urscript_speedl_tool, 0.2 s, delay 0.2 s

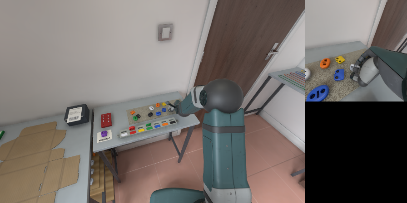R 129 673 624, -45 84 30, 55 -1 84, 0, tips 18 36 106, 19 53 108, 7 44 70. Base. Head 7 44. Camera 683, 0 69 72, 100 0 0

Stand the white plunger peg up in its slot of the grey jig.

speedl(in_tool([-0.006, -0.001, -0.001, 0.26, -0.76, -0.86]), a=5)
rq_move(255)
set_thumb([0.000, 0.000, 0.000])
set_index([0.000, 0.000, 0.000])
set_middle([-0.001, 0.000, -0.009])
set_base([0.000, 0.000, 0.00])
set_head([0.00, 0.00])
